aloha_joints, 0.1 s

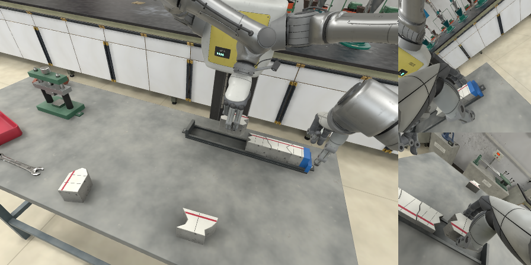R joints 112 22 -91 110 -104 79 -66, 441 101 111, -10 -2 -99, 99 -2 -10, 43, tips 14 20 134, 25 80 136, 6 80 135, -11 46 60. L joints 95 71 -107 87 -53 101 27, 503 346 133, 0 0 -100, 100 3 0, 69, tips 12 -8 134, 25 -94 135, 7 -94 135, -11 -44 71. Torso joints 623. Base. Camera 1003 157 520, -72 -22 -65, -35 93 7
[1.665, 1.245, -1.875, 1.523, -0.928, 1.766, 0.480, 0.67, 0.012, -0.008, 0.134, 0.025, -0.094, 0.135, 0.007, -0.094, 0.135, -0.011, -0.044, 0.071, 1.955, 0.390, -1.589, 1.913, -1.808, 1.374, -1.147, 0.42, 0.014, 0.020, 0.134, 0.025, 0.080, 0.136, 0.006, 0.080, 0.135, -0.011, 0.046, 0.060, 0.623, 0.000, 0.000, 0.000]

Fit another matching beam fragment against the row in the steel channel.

[1.665, 1.245, -1.875, 1.524, -0.928, 1.766, 0.480, 0.67, 0.012, -0.008, 0.134, 0.025, -0.094, 0.135, 0.007, -0.094, 0.135, -0.011, -0.044, 0.071, 1.919, 0.361, -1.611, 1.907, -1.868, 1.344, -1.130, 0.28, 0.016, 0.065, 0.117, 0.023, 0.056, 0.129, 0.006, 0.057, 0.127, -0.011, 0.046, 0.060, 0.623, 0.000, 0.000, 0.000]
